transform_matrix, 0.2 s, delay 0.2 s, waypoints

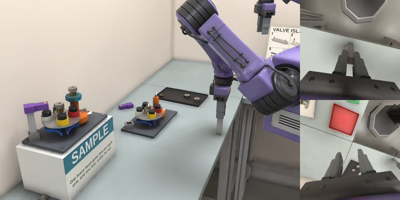R 449 -350 325, 0 0 -100, -82 57 0, 40. L 345 77 89, 0 0 -100, -46 89 0, 19. Base. Camera -313 1036 653, 68 -61 -41, -68 -74 -1
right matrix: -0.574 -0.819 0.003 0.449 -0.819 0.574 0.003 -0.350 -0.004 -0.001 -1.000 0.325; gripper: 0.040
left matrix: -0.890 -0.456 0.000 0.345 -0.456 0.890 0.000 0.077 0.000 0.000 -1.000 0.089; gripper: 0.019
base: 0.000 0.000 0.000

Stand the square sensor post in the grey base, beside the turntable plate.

right matrix: -0.573 -0.819 0.004 0.449 -0.819 0.573 0.000 -0.350 -0.002 -0.003 -1.000 0.325
left matrix: -0.840 -0.542 0.000 0.384 -0.542 0.840 0.000 0.109 0.000 0.000 -1.000 0.131; gripper: 0.009
